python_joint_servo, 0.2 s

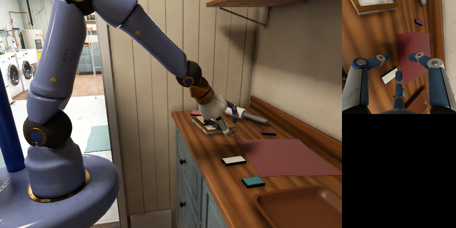R joints 29 16 20 119 27 9 22, 590 -71 98, 63 3 -77, 41 -86 30, 48, tips 0 -32 146, 27 16 146, -27 16 146. Torso joints 475. Base. Camera 102 -636 409, 41 84 -34, 90 -44 -2
arm.servo_j([0.515, 0.273, 0.347, 2.080, 0.472, 0.151, 0.377])
arm.gripper.move(0.048)
arm.move_thumb(0.000, -0.032, 0.146)
arm.move_index(0.027, 0.016, 0.146)
arm.move_middle(-0.027, 0.016, 0.146)
torso.move(0.475)
base.move(0.000, 0.000, 0.000)

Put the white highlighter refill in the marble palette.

arm.servo_j([0.242, 0.264, 0.021, 2.111, 0.385, 0.101, 0.615])
arm.gripper.move(0.049)
arm.move_index(0.028, 0.016, 0.147)
arm.move_middle(-0.028, 0.016, 0.147)
